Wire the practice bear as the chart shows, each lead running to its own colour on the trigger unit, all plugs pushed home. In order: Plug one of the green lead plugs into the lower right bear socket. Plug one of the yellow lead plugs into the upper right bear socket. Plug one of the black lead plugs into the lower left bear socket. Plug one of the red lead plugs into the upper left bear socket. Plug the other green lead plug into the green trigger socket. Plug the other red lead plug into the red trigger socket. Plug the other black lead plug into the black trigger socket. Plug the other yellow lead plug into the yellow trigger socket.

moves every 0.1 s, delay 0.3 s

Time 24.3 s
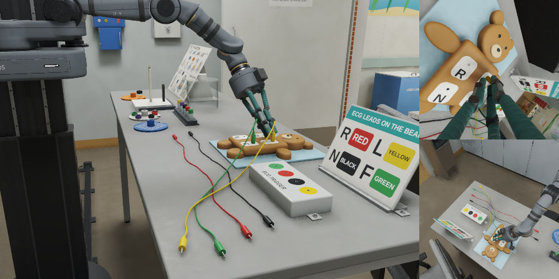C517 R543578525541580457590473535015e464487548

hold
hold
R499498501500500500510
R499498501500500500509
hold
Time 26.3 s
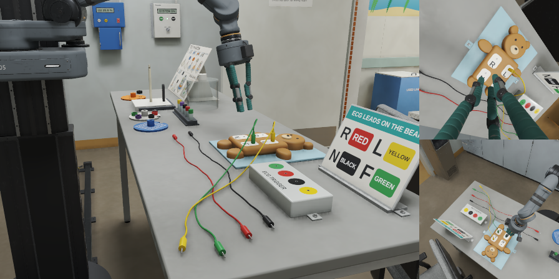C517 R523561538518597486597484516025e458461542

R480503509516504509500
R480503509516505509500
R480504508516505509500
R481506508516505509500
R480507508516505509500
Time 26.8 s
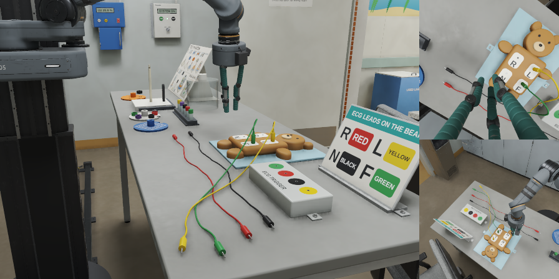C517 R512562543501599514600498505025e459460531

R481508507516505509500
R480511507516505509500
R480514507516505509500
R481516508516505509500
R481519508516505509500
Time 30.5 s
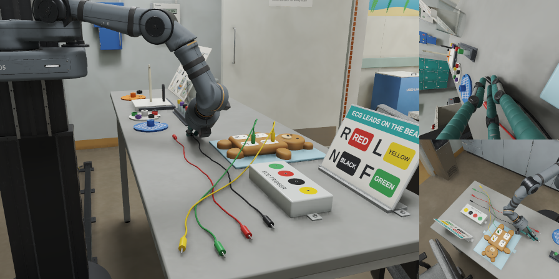C517 R482590567476557579591541498016e464501513

R502477498491497495500
R507469496488496493500
R509470493486495493500
R513475490486495492500
R515482490486495492500
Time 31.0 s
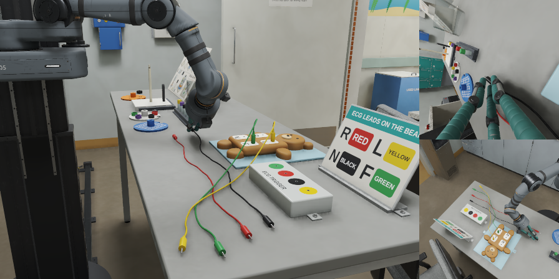C517 R482584566477565573593536497015e465491514

R516487489485495492500
R516490489485496491500
R516491489485496491500
R517491488485496491500e493480521
R517492488485495491500
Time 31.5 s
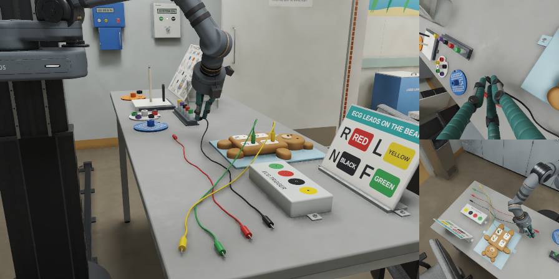C517 R490573561484585551598520497015e462469522

R517492489485495491500
R517492488485496491500
R517492487485496491500
R516492488485496491500
R516493488484496492500
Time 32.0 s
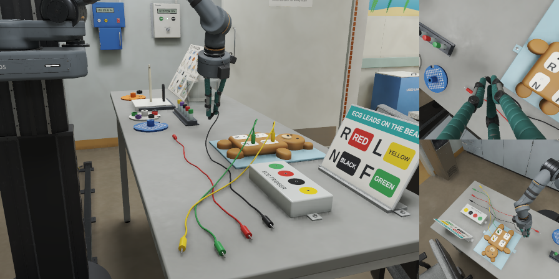C517 R499568555497597525600503502015e458458532

R517493488484496492500
R517493487485496491500
R516495487485496491500
R516498486484496491500
R516503487484496491500
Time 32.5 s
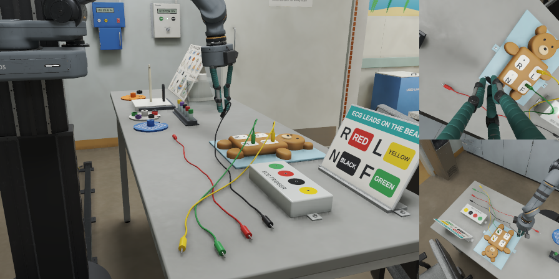C517 R509564548512599499599488511015e454453542

R516506486484496491500
R516511486484495491500
R515515486485496491500
R512518488487497491500
R510518491490497493500
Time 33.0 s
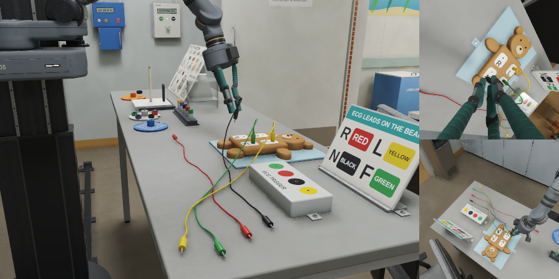C517 R518564541530592474594477524015e453455551

R505511495494498496500
R501504497
hold
hold
hold
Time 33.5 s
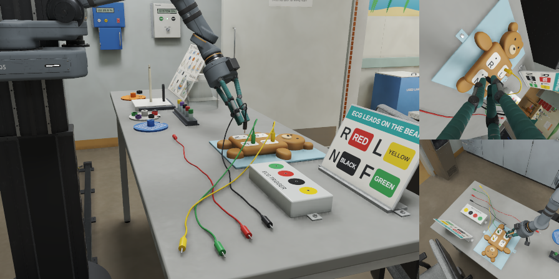C517 R523571537541582461589471534015e456464558

hold
hold
hold
hold
R500504500500500498500
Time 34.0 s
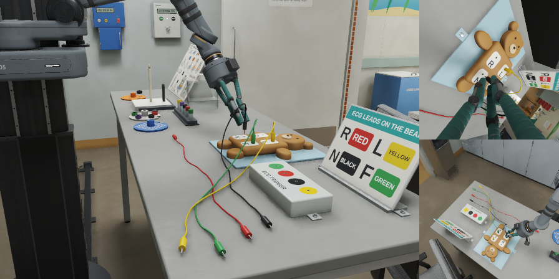C517 R522572537541582461590471534015e456464558

R499508501500500497500
R499509501500500497500
R500507501
R500506500
R500506500
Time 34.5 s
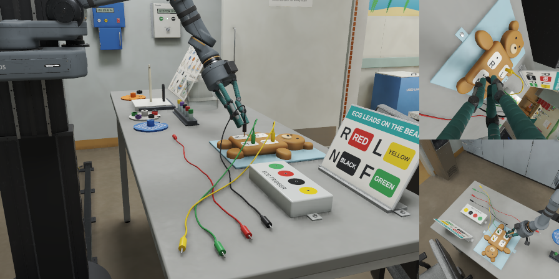C517 R522574537543581461589469534015e456465558

hold
R500503500
hold
hold
R500507500501500501500
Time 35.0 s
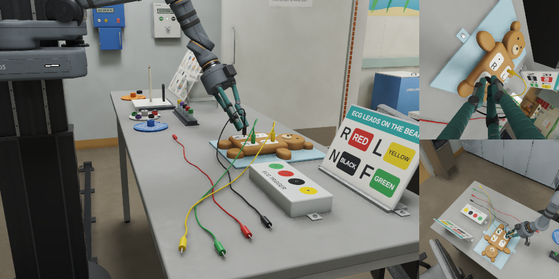C517 R522576537544580460589468533015e457468559

R500511500
R499511500502499502500
R500512500
hold
hold
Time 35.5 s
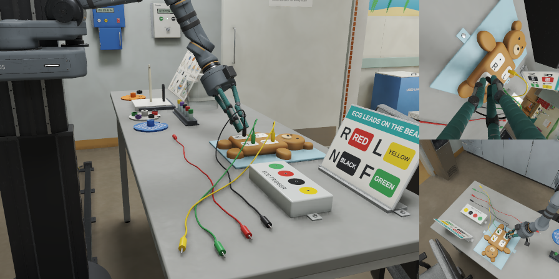C517 R522577537544580460589468533015e457469559

hold
R499510500
R499511500
hold
R500510500501500502500
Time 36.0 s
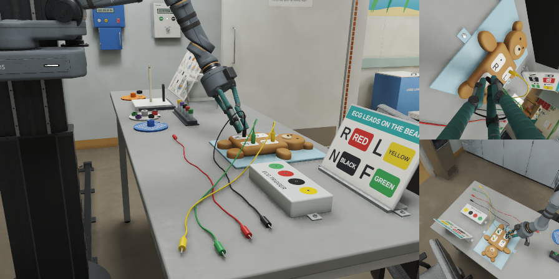C517 R522578537544581461589468533015e458469558

R500505500
R500500500501500501500
R500498500
R500498500500500500500
hold
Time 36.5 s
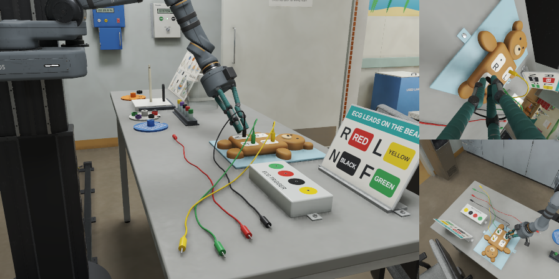C517 R522578537544581461589468533015e458469559

hold
R500498500500500500510
R500498500500500500509
hold
hold
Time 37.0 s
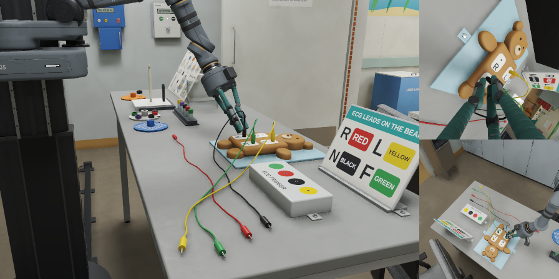C517 R522578537544581461589468533016e457469558

R497496503
R491486508
R486477511501500501500
R481473512503501502500
R479476510507502505500
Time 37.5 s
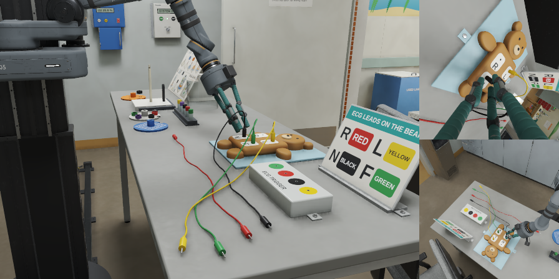C517 R521576538544581461589468533025e457467559

R478483507511504508500
R480489504514504510500
R481493502516504510500
R482496501516504510500
R482498502516504511500
